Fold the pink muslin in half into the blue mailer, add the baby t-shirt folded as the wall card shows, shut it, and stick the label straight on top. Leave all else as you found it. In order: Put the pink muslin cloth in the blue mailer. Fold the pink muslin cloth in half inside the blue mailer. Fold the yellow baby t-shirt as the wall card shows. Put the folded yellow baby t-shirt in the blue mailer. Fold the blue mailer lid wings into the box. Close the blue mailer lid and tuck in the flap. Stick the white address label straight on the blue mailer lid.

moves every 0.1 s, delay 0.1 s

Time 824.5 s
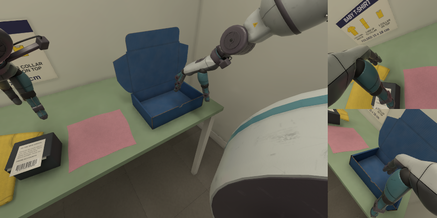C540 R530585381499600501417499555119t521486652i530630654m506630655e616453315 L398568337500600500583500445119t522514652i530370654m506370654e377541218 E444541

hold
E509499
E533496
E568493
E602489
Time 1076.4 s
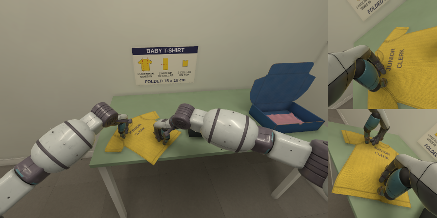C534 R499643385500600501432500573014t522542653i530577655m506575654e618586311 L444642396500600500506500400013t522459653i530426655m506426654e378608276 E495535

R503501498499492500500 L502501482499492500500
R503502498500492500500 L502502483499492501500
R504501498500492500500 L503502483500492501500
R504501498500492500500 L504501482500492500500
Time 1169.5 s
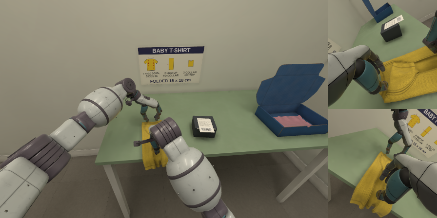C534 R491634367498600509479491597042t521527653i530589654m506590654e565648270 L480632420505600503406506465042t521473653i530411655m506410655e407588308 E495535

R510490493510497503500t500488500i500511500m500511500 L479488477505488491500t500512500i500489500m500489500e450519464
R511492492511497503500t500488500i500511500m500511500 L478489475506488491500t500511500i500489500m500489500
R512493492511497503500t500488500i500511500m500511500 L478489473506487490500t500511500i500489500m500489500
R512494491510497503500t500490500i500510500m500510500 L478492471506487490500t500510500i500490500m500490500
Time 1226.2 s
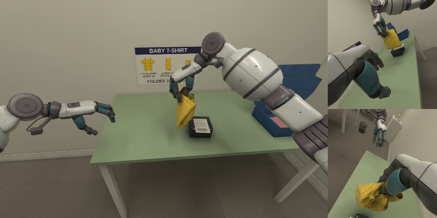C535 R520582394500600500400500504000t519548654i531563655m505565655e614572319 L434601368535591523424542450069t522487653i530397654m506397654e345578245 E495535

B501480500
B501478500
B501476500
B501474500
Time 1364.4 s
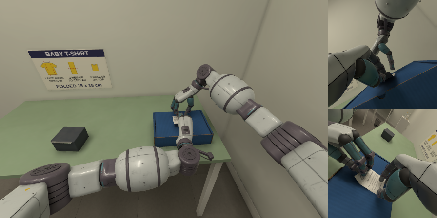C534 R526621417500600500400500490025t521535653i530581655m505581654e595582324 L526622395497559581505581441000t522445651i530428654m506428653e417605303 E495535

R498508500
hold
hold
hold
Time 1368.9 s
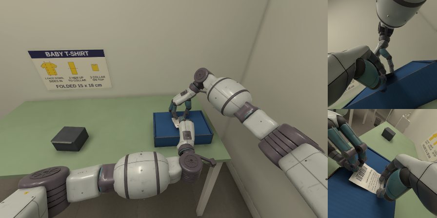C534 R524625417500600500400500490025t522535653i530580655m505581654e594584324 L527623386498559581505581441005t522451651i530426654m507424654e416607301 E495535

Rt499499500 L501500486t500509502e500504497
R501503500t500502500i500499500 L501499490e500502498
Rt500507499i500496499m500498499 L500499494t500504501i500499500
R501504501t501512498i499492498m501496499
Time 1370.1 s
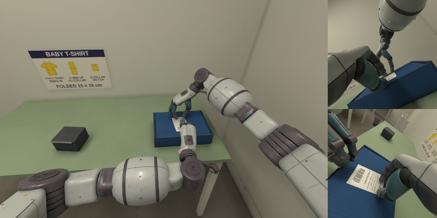C534 R524625417500600500400500493027t521534654i530582655m506581654e595584323 L527622381498559581505581441017t521461653i530423655m506423655e416609300 E495535

R504503501500504500500t499496500
R504503501500504500500
R504504501500504500500t500501500i500499500
R504503501t500503500i500498500
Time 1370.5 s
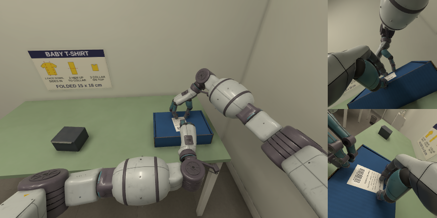C534 R525625417500600500400500497032t521530654i530583655m506581654e596585322 L527622381498559581505581441017t521461653i530423655m506423655e416609300 E495535

R504503501500502499500t501504500
Rt501504499i500497499
Ri500497499
Ri500497499
Ri500497500
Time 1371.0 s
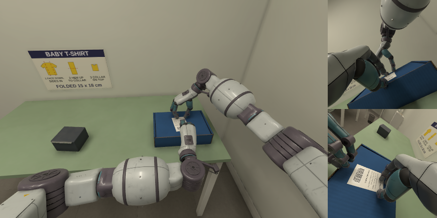C534 R526625417500600500400500500025t521536653i530581655m506581654e597585322 L527622381497559581505581441017t521461653i530423655m506423655e416609300 E495535

hold
R502503500500501500500
hold
R503503500500502499500
R503502500500503499500
R504502500501503499500i499498499
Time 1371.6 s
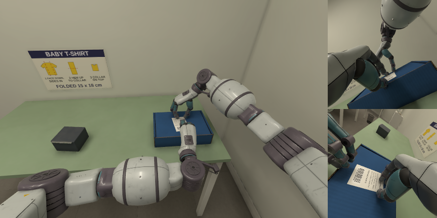C534 R526625417500600499400500501025t521536653i530581655m506581654e598586321 L527622381498559581505581441017t521461653i530423655m506423655e416609300 E495535

R505502500501503500500
R505502500500503500500
R505502500500503499500
R504502500500503499500
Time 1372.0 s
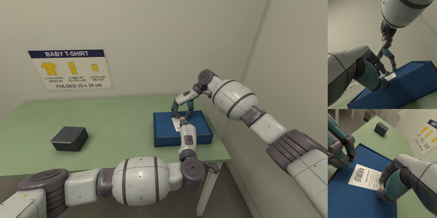C534 R527625417500600500400500506024t521536653i529579654m506581654e601587320 L527622381498559581505581441017t521461653i530423655m506423655e416609300 E495535

Ri501500500
R502502501500501500500m500499500
Ri501501500
hold
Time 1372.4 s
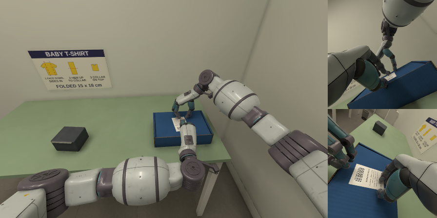C534 R528625417500600500400500508024t521536653i530579654m506581654e601587319 L527622381498559581505581441017t521461653i530423655m506423655e416609300 E495535

R501502500
Rt500501500
Rt501505499i499498499m500498499 Lt505510501
Rt501509498i499495499m500497499 Lt505513502
R501502500 Lt503517502
Rt499495502i500503502m500502501 Lt502517502
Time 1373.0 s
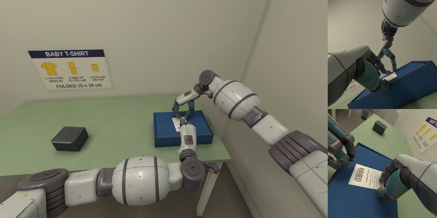C534 R529625417500600500400500509016t522542652i529577653m506578654e602587319 L527622381497559581505581441023t524466654i530423655m506423655e416609300 E495535

R501502500t499492502 Lt501517502
Ri501506502
Ri501506501 Lt500516501
Ri501506501 Lt500516501
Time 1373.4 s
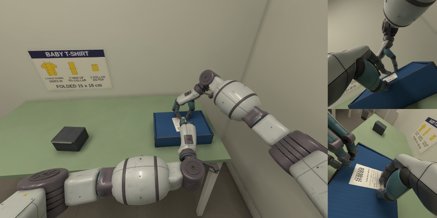C534 R529625417500600500400500509024t521535653i530578654m506581654e602587320 L527622381497559581505581441033t524477656i530423655m506423655e416609300 E495535

Ri500506501 Lt501517500
Ri500506501 Lt502517499
Lt503516498
R499502500 Lt504514498
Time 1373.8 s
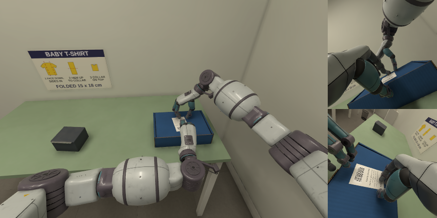C534 R529625417500600500400500509025t521535653i530581654m506581655e602587319 L527622381497559581505581441055t526498655i530423655m506423655e416609300 E495535

Lt504511498
Ri500504501 Lt504508499
Lt505508498
Lt505507498
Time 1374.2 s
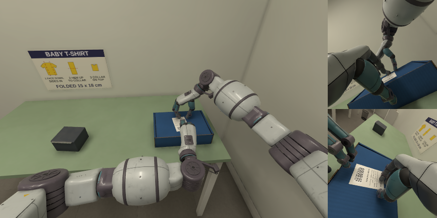C534 R529625417500600500400500509026t521535653i530581654m506581655e602587319 L527622381497559581505581441067t531511653i530423655m506423655e416609300 E495535

Lt506505498
Lt506502499
Ri500503501 Lt506501499
Lt505501500
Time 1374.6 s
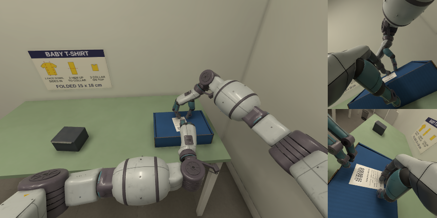C534 R529625417500600500400500509026t521535653i530581655m506581655e602587319 L527622381497559581505581441072t538515651i530423655m506423655e416609300 E495535

Lt505500500
Lt505500500
Ri500503501 Lt507500499
Lt508500499
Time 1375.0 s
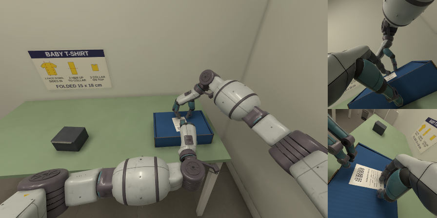C534 R529625417500600500400500509026t521535653i530581655m506581655e602587319 L527622381497559581505581441072t545516651i530423655m506423655e416609300 E495535

Ri500502501 Lt507500499
Lt505500499
Lt506500499
Lt506501499
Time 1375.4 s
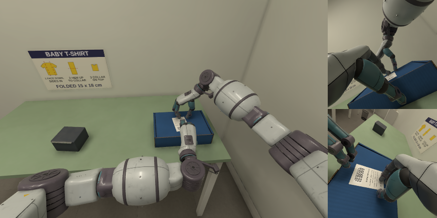C534 R529625417500600500400500509026t521535653i530581655m506581655e602587319 L527622381497559581505581441072t553516649i530423655m506423655e416609300 E495535

Lt505501499
Lt506500499
Lt507499499
Ri499502500 Lt507500498
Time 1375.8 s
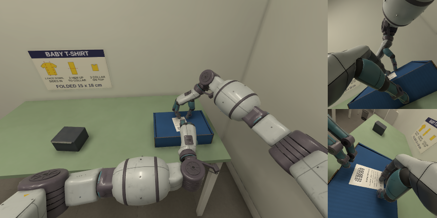C534 R529625417500600500400500509026t521535653i530581655m506581655e602587319 L527622381497559581505581441072t561516648i530423655m506423655e416609300 E495535

Lt508500498
R500502501 Lt508500497
R500502501
Lt505500498
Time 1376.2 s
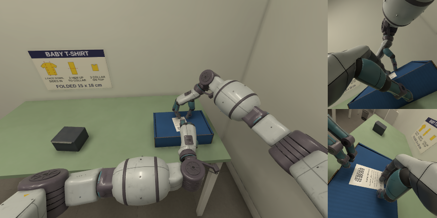C534 R529625417500600500400500509026t521535653i529581655m506581655e602587319 L527622381497559581505581441072t571515645i530423655m506423655e416609300 E495535

Ri500502500 Lt502500499
Lt503499500
Ri501502500 Lt504499499
Lt504499499
